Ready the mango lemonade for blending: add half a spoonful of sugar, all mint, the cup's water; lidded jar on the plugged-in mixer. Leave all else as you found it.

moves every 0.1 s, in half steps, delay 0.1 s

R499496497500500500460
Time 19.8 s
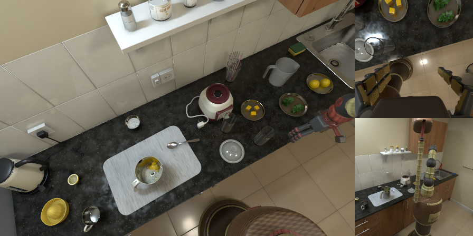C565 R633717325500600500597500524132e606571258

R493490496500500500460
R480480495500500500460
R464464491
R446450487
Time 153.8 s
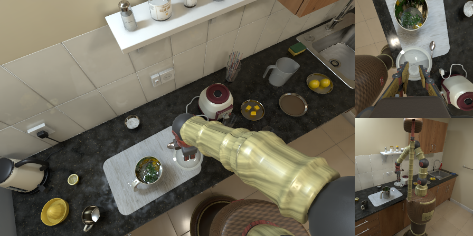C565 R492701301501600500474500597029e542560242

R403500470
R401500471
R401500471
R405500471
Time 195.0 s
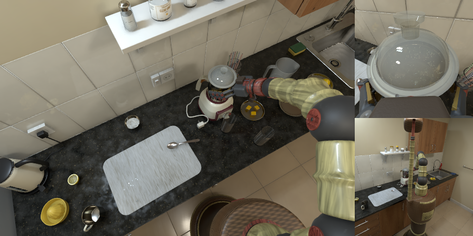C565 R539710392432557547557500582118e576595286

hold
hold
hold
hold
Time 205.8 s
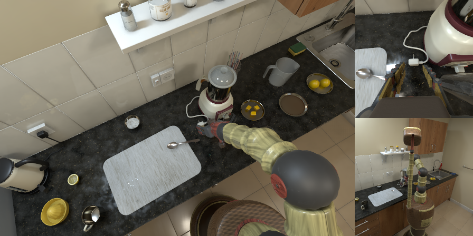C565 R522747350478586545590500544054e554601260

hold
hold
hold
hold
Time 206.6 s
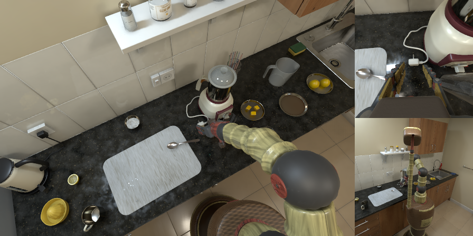C565 R522747350478586545590500544054e554601260

hold
hold
hold
hold
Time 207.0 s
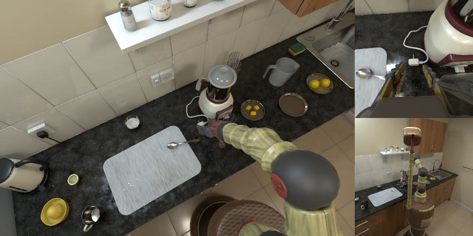C565 R522747350478586545590500544054e554601260

hold
hold
hold
hold
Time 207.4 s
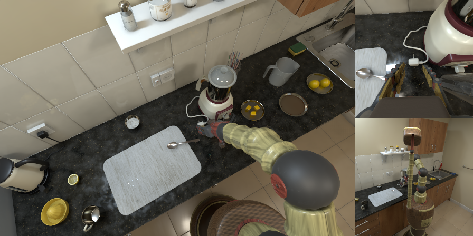C565 R522747350478586545590500544054e554601260

hold
hold
hold
hold
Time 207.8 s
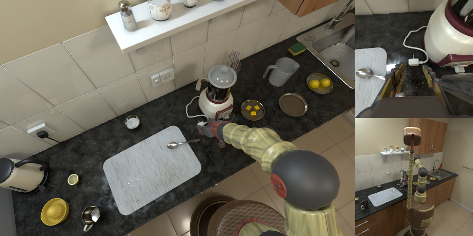C565 R522747350478586545590500544054e554601260

hold
hold
R501510503
R501522507500498500500
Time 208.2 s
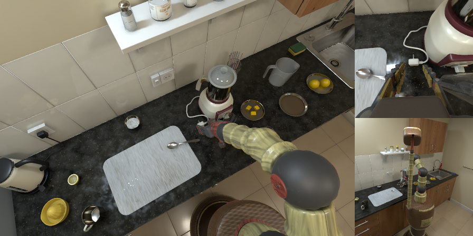C565 R522747350478586545590500544054e554601260

R500526509
R497524510
R497522510
R498520508
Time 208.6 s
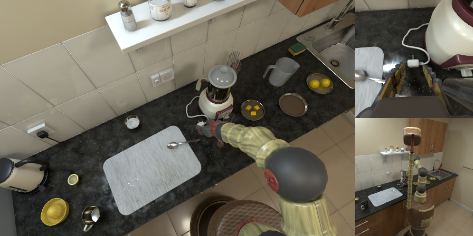C565 R521753353478587545589500545054e553606263

R496516507
R496514507
R500508504
hold
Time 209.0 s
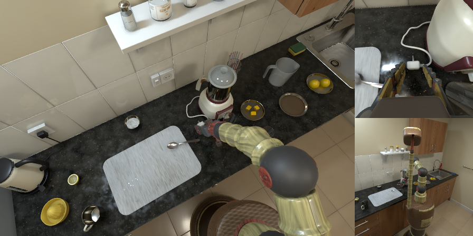C565 R520757355478587545589500545054e552611265

hold
hold
R503498499500500500460
R503498499500500500460
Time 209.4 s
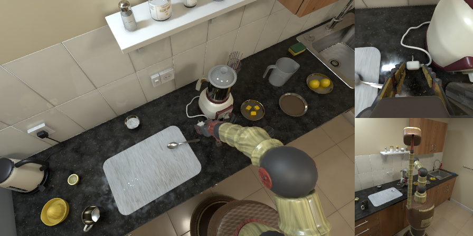C565 R520757355478586545589499545054e552612265

R501498498499500502460
hold
hold
R503498499500500500460
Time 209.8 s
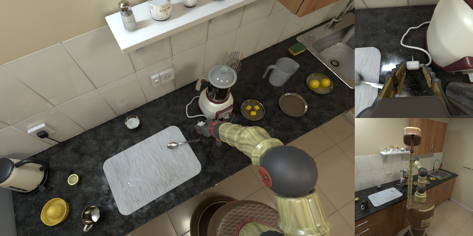C565 R520757355477587545589500545049e552611266

R504500497500500500490
R504500497500500500460
hold
hold
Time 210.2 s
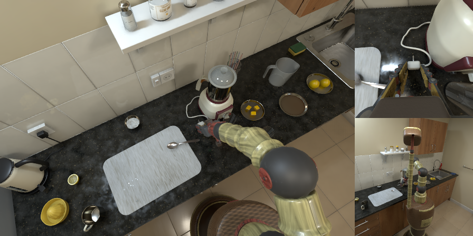C565 R520757355478586545589499545039e552612265

hold
hold
hold
hold
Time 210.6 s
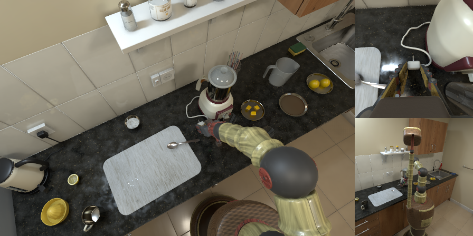C565 R520757355478586545589499545039e552611265

hold
hold
hold
hold
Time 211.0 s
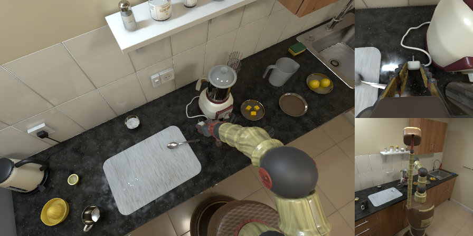C565 R520757355478586545589499545038e552611265

hold
hold
hold
hold
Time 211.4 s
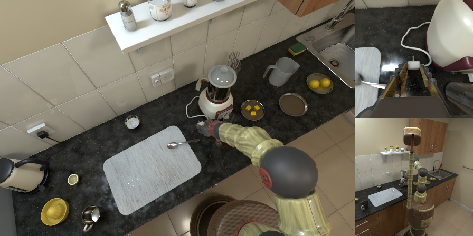C565 R520757355478586545589499545038e552611265

hold
hold
hold
hold
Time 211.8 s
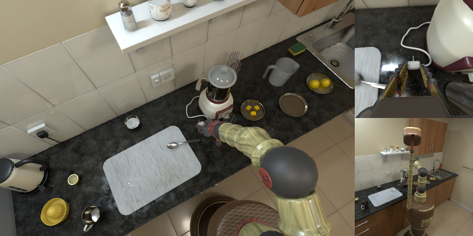C565 R520757355478586545589499545038e552611265

hold
hold
hold
hold
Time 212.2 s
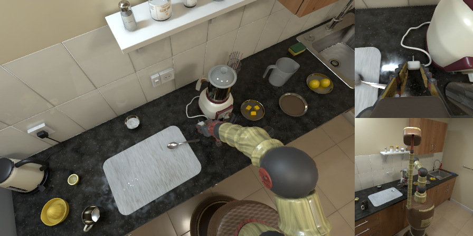C565 R520757355478586545589500545038e552611265

hold
hold
hold
hold
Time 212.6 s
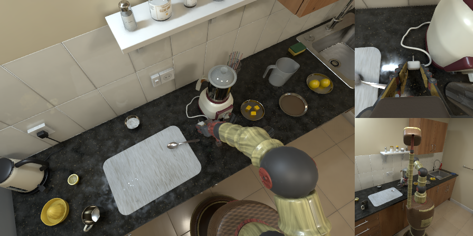C565 R520757355478586545589500545038e552611265

hold
hold
hold
hold
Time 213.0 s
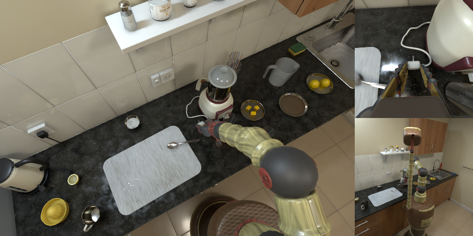C565 R520757355478586545589500545038e552611265

hold
hold
hold
hold
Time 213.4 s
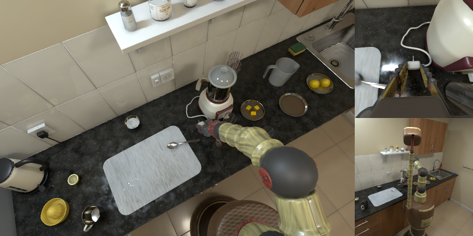C565 R520757355478586545589500545038e552611265

hold
hold
hold
R503500499
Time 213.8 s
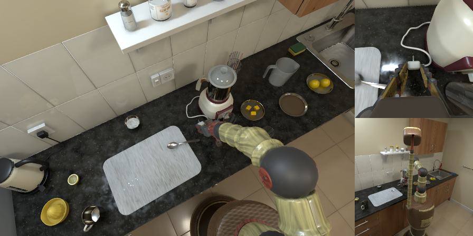C565 R520757355478586545589500545038e552611265

hold
hold
hold
hold
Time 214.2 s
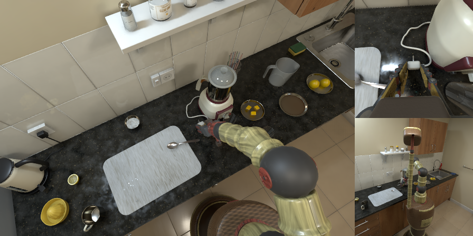C565 R520757355478586545589499545038e552611265

hold
hold
hold
hold
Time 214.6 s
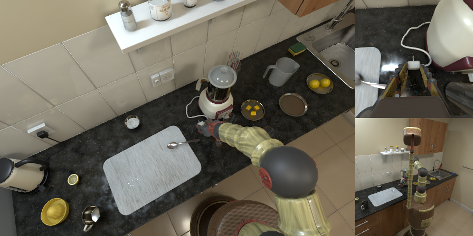C565 R520757355478586545589499545038e552611265

hold
hold
hold
hold
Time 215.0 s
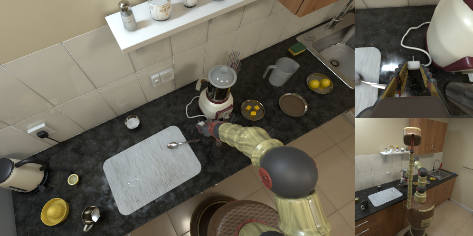C565 R520757355478586545589499545038e552611265

hold
hold
hold
hold
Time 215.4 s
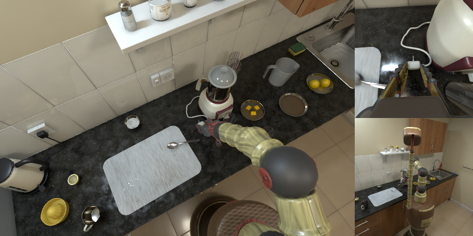C565 R520757355478586545589499545038e552611265

hold
hold
hold
hold
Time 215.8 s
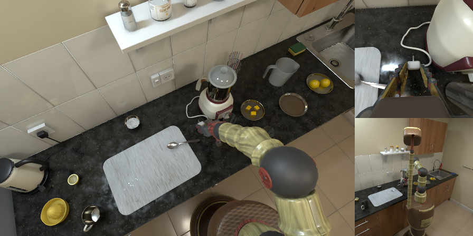C565 R520757355478586545589499545038e552611265

R501488498
R497472496
R490448497
R486436497501500498500
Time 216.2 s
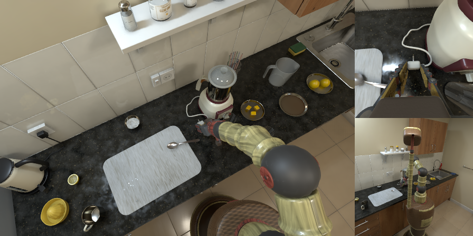C565 R519753355478587545589500545038e552609265

R480440504502500496500
R475450510503500495500
R474458516504500493500
R475464519504500493500
